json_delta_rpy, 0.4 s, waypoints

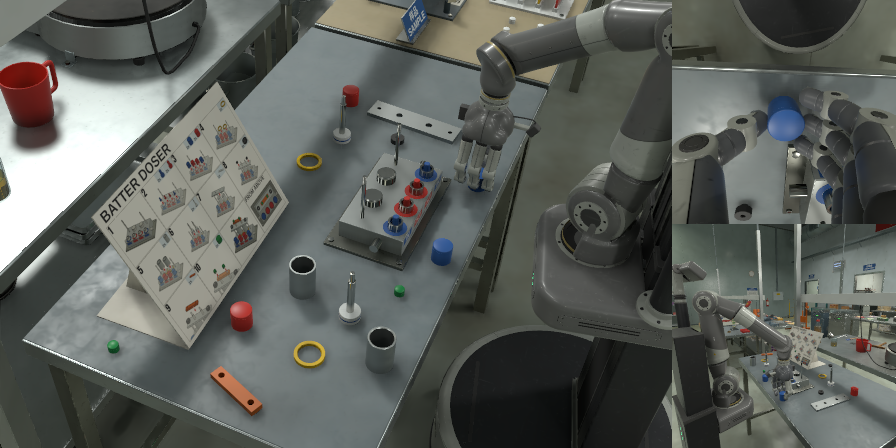R 299 -153 859, 1 5 -100, 22 98 5, 35, tips 0 -29 175, 30 24 177, 0 30 178, -30 24 177. Base. Camera 352 1274 2017, 13 -71 -69, -98 -20 3

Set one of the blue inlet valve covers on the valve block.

{"arm": {"position": {"x": 0.0, "y": 0.0, "z": 6.9}, "grip": 0.13, "thumb": {"thumb_x": 0.0, "thumb_y": 6.7, "thumb_z": -1.9}, "index": {"index_x": 0.0, "index_y": -1.8, "index_z": -0.7}, "middle": {"middle_x": 0.0, "middle_y": -10.0, "middle_z": -2.0}, "ring": {"ring_x": 0.0, "ring_y": -2.0, "ring_z": -0.5}}}
